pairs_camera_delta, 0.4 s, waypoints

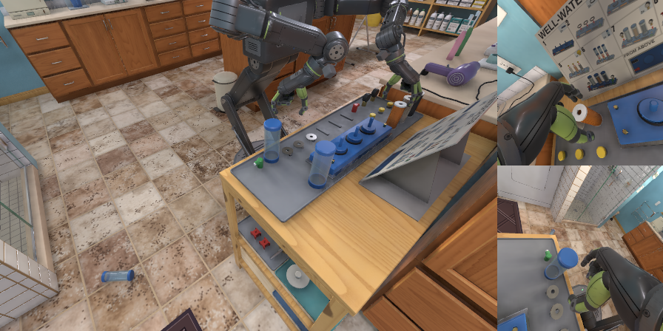R 131 -176 765, 3 73 68, -99 -7 11, 43, tips 14 7 120, 15 87 121, 6 43 74, -10 40 66, -21 39 60. L 569 -253 888, 5 73 69, -78 -40 48, 73, tips 15 -2 125, 24 -91 125, 6 -91 125, -10 -41 66, -22 -39 59. Base. Camera 1379, -3 -71 -70

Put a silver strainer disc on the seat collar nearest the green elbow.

R: position x=+12 y=+94 z=+93 rotation rx=+0.3 ry=+5.0 rz=+4.7 grip=+1 thumb thumb_x=+0 thumb_y=+0 thumb_z=+0 index index_x=+0 index_y=+0 index_z=+0 middle middle_x=+1 middle_y=+0 middle_z=+0 ring ring_x=+0 ring_y=+0 ring_z=+0 little little_x=+0 little_y=+0 little_z=+0 | L: position x=+137 y=-77 z=+52 rotation rx=-0.2 ry=+10.4 rz=+8.9 grip=-1 thumb thumb_x=+0 thumb_y=+0 thumb_z=+0 index index_x=+0 index_y=+0 index_z=+0 middle middle_x=+0 middle_y=+0 middle_z=+0 ring ring_x=+0 ring_y=+0 ring_z=-1 little little_x=+0 little_y=+0 little_z=+0 | base forward=+0 left=+0 turn_left=+0.0
